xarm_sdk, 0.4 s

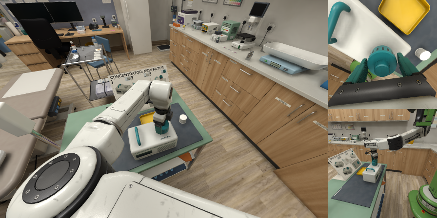R 797 12 171, 0 0 -100, 63 -78 0, 78. Camera 512 158 654, 59 -32 -74, -47 -88 0
arm.set_servo_cartesian([797.1, 12.4, 171.2, -179.9, 0.0, 39.0])
arm.set_gripper_position(707)

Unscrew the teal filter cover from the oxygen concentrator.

arm.set_servo_cartesian([797.0, 13.0, 171.7, -179.9, 0.0, 39.1])
arm.set_gripper_position(535)
